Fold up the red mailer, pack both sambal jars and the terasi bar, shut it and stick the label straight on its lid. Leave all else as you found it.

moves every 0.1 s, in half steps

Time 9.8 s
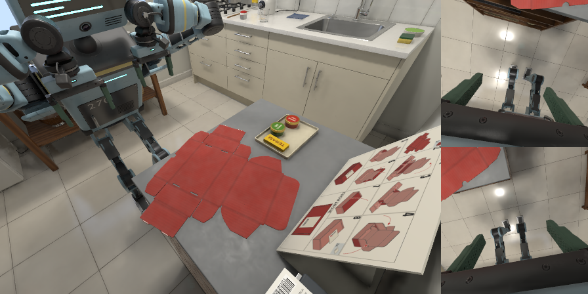C544 R401582371500600500427500431110e335543336 L436585431500600499427499432110e489548485

hold
hold
hold
R501500504502500500500
R504502509508502498500
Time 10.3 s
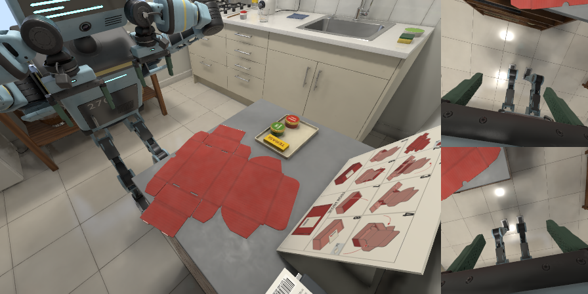C544 R401582372500600500427500431110e335543336 L436585431500600499427499432110e489548485

R508504517512504499500
R509504525518506498500e502502500
R513504532524508497500e500504498
R514502538528510498500e502506498
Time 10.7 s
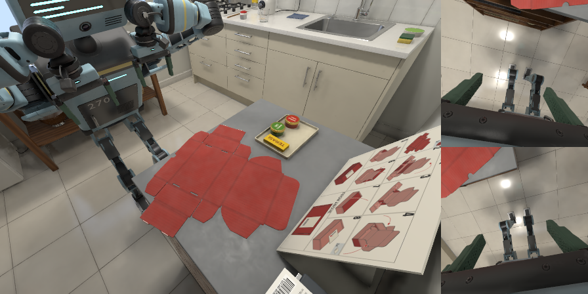C544 R403583377501599513424510435110e335544335 L436585431500600499427499432110e489547485

R520500543533512499500e503508497
R525494548538514498500e505510497
R528488553542518497500e503514493
R532480554547522498500e503516493
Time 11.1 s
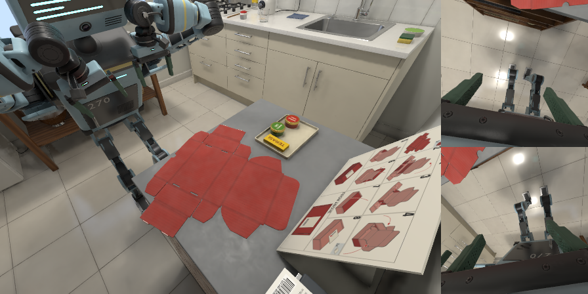C544 R408581387506592540418527449110e336546334 L436585431500600499427499432110e489547485

R538472553553524499500e503518493
R544464550556530502500e503518493
R552452542560534503500e503518493
R560444532562538505500e505520493
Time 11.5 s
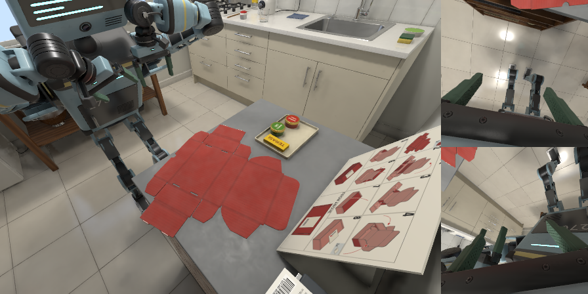C544 R417573398517568571410540483110e337549333 L436585431500600499427499432110e489548485

R569438517565542508500e502524491
R576434502568546512500e502524491
R584434480570550513500e500524492
R591436455573554517500e503522493
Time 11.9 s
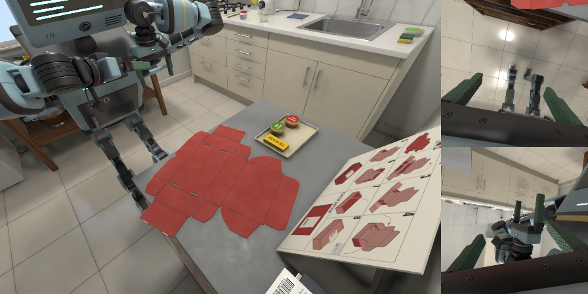C544 R434559399541530586410528533110e338554332 L436585431500600499427499432110e489547485

R596446432575556522500e503524493
R597460409575558526500e505528493
R594480387576560528500e500530492
R588502368577562532500e505530493
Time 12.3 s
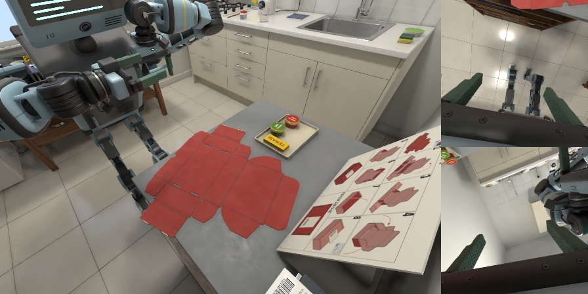C544 R455550380573497568433481572110e339559330 L436585431500600499427499432110e489547485

R578528354576562537500e501528494
R566556346576562541500e501532494
R550582344577562542500e501532494 Le500500500
R532604350575562545500
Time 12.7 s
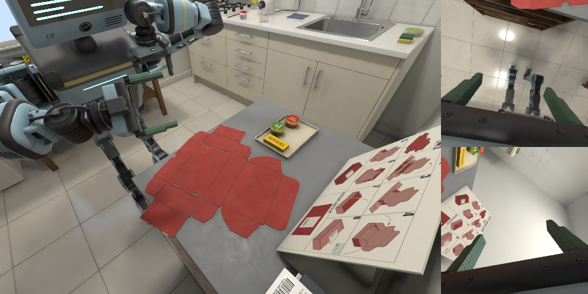C544 R470561348597496524481426564110e339565329 L436585431500600499427499432110e489548485

R524596376583556541500
R521570409593550533500
R518556433596548528500
R513558448595548524500e528512508
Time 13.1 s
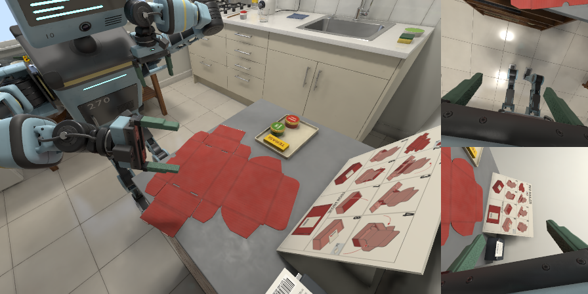C544 R474578326598520491520402502110e344570330 L436585431500600499427499432110e489548485

R506562462593546523500e533508509
R498566474591546523500
R493566487587546522500
R488566501581544523500
